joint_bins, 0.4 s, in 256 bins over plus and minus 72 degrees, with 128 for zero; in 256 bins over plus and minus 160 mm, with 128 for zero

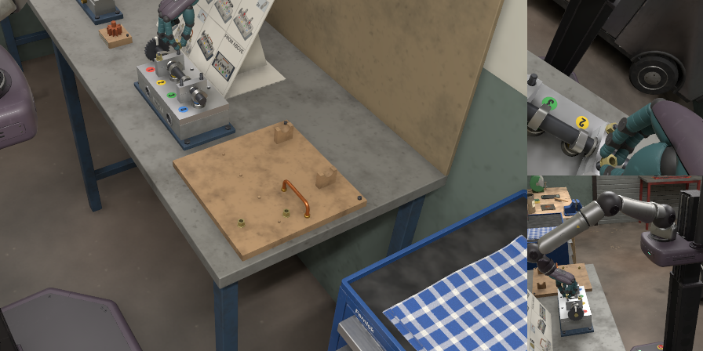R joints -25 71 -21 49 -150 -99 11, 557 176 134, 0 0 -100, -100 10 0, 5, tips 15 37 124, 24 56 125, 5 57 125, -11 43 56, -22 42 51. Torso joints 853. Base. Camera -12 -1066 971, 41 60 -69, 84 -53 3

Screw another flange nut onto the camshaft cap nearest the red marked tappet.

125 130 122 128 133 128 126 0 127 128 128 128 128 128 128 128 128 128 128 128 128 128 128 128 128 128 128
